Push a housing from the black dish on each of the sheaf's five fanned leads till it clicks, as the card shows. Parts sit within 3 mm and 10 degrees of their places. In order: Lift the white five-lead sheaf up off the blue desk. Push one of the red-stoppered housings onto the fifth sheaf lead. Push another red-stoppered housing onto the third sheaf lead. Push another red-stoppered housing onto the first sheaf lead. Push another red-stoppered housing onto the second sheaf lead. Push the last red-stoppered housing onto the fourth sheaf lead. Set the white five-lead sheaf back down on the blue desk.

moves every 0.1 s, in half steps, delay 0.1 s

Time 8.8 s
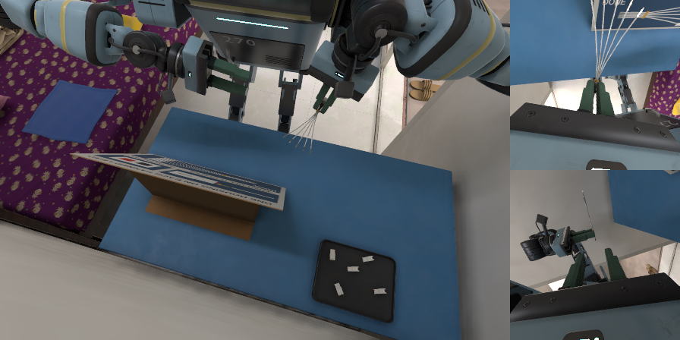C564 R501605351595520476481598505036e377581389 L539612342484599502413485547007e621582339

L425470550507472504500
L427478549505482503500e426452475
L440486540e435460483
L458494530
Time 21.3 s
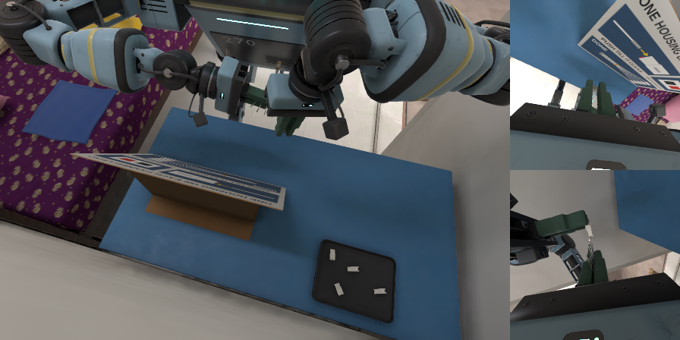C564 R519604335595520475481598505001e392588369 L519606321481598505403482487010e602574330

L500500512
L500500507
hold
L499500502
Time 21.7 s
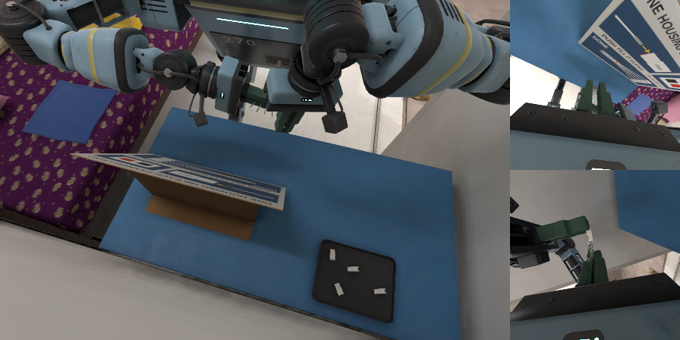C564 R519604336595520476481598505001e392588369 L519605323481598504403482487010e602574330

R499500497500502500500
hold
hold
L499500509
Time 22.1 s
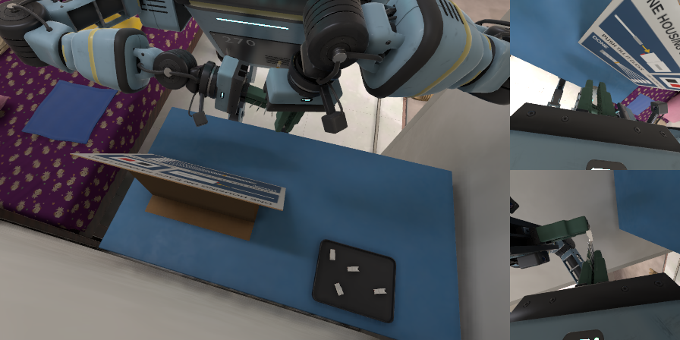C564 R519604336595520475481598505001e392589369 L519605323481598504403482487010e602574330

L498500515
L497498517
L498498515
L498500515502500501500
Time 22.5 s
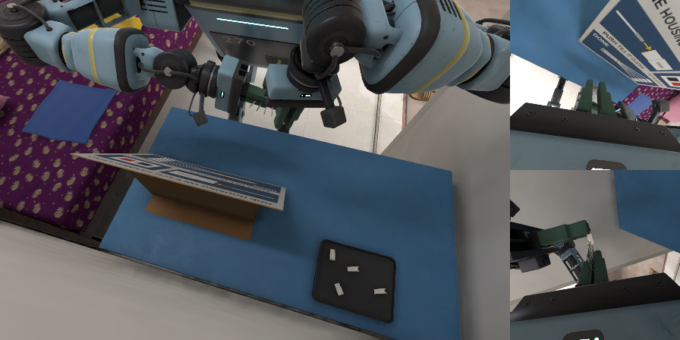C564 R519604336595520475481598505001e392589369 L519605325481598504403482487010e602574330

L498500515
hold
L498500503
L499500497
